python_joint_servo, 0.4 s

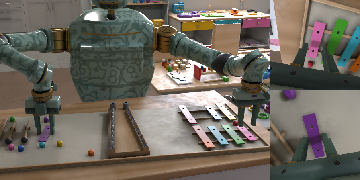R joints 114 42 -107 93 -111 96 -157, 559 -232 881, -1 0 -100, 6 100 0, 36. L joints 85 46 -45 60 118 -143 -114, 603 459 918, -2 0 -100, 10 -99 0, 36. Torso joints 221. Base. Camera 1719 7 1456, -94 6 -35, 6 100 0
right.servo_j([1.991, 0.729, -1.864, 1.618, -1.939, 1.673, -2.736])
right.gripper.move(0.036)
left.servo_j([1.482, 0.807, -0.786, 1.050, 2.059, -2.488, -1.994])
left.gripper.move(0.036)
torso.move(0.221)
base.move(0.000, 0.000, 0.000)

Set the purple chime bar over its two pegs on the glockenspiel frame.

right.servo_j([1.992, 0.732, -1.863, 1.624, -1.944, 1.668, -2.729])
right.gripper.move(0.014)
